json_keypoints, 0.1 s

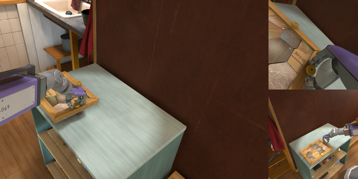R 471 409 51, -1 -1 -100, 94 35 -1, 33, tips 15 23 123, 23 72 123, 6 71 123, -9 31 78, -18 32 69. Base. Camera 274 -362 719, 46 67 -58, 86 -50 10
{"arm": {"points": [471.6, 411.0, 171.3, 445.7, 400.1, 51.6, 495.6, 418.5, 50.9], "thumb": [14.9, 23.3, 122.5], "index": [23.5, 71.7, 123.0], "middle": [6.0, 71.4, 123.1], "ring": [-8.5, 31.1, 78.2], "little": [-17.7, 32.4, 69.3]}, "base": [0.0, 0.0, 0.000]}

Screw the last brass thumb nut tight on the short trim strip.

{"arm": {"points": [472.1, 410.2, 171.4, 452.6, 390.7, 51.7, 490.9, 427.5, 51.2], "thumb": [14.6, 22.8, 122.5], "index": [23.4, 71.7, 123.0], "little": [-17.6, 32.8, 70.7]}, "base": [0.1, 0.0, 0.000]}
